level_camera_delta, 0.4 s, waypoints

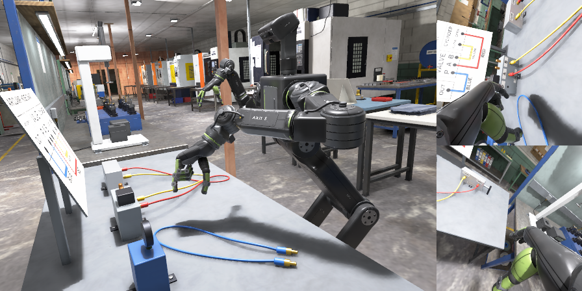R -51 165 1533, 0 100 0, -99 0 -15, 96, tips 15 -12 123, 21 106 124, 4 106 125, -13 107 122, -28 104 102. L -102 309 733, -13 88 -46, 96 0 -27, 47, tips 15 -4 123, 15 -89 124, 6 -44 74, -10 -40 66, -21 -39 60. Base. Camera 420, -2 25 97, 100 7 0

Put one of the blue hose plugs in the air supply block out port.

R500500500500500500500t500500500i500500500m500500500r500500500 L558499440499454500499t500500500i500500500m500500500r500500500l500500500 B500500500
